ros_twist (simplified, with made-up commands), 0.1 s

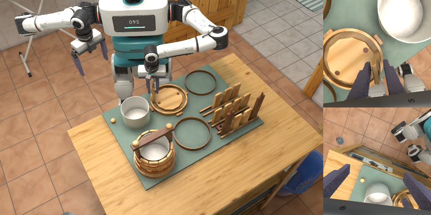R 340 -190 279, 0 0 -100, -69 73 0, 128. L 364 78 105, 0 -1 -100, -1 -100 1, 30. Base. Camera 1320 127 1282, -58 -1 -81, 2 100 -2

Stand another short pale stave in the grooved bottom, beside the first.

right_twist: {linear: {x: 0.000, y: 0.000, z: 0.000}, angular: {x: 0.00, y: 0.00, z: 0.00}}
right_gripper: {position: 0.128}
left_twist: {linear: {x: -0.001, y: 0.000, z: 0.114}, angular: {x: 0.00, y: 0.00, z: 0.00}}
left_gripper: {position: 0.030}
cmd_vel: {linear: {x: 0.000, y: 0.000}, angular: {z: 0.00}}
